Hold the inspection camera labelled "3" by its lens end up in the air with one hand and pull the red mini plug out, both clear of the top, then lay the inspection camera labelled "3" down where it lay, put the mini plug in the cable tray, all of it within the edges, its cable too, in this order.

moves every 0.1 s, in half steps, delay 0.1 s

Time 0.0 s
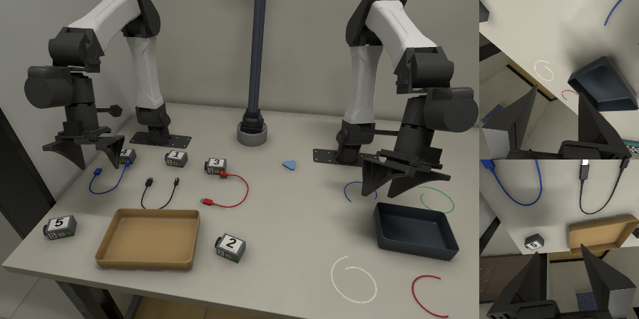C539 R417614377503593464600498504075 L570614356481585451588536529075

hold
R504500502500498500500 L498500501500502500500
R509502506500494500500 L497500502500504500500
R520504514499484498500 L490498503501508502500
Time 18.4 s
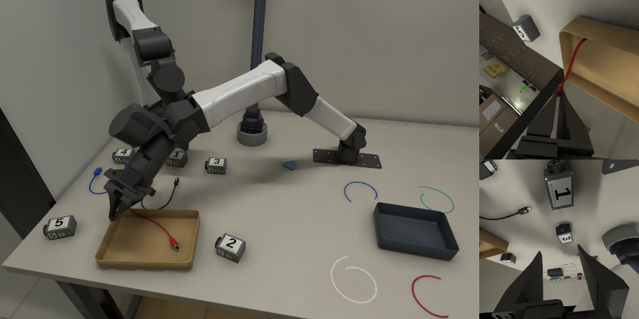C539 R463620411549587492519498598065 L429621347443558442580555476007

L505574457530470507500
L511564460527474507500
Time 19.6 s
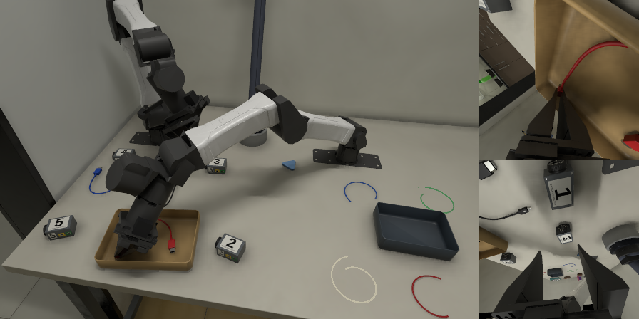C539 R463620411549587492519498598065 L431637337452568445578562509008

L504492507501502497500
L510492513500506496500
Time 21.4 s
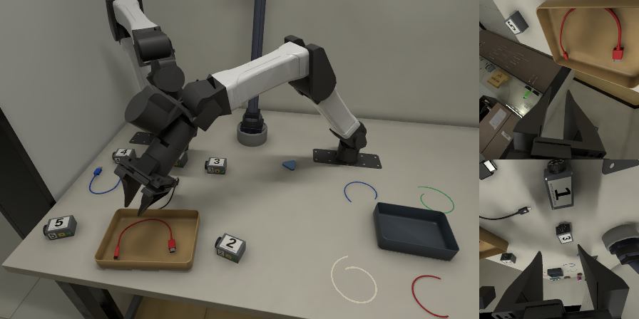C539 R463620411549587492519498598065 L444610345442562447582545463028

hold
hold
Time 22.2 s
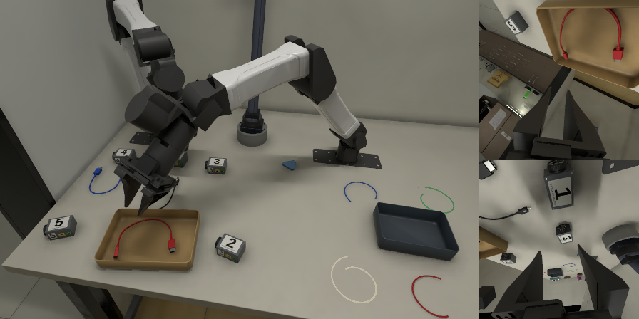C539 R463620411549587492519498598065 L444610345442562447582545463028

hold
hold
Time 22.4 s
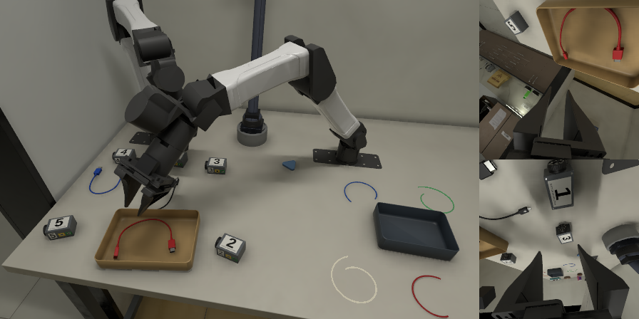C539 R463620411549587492519498598065 L444610345442562447582545463028

done
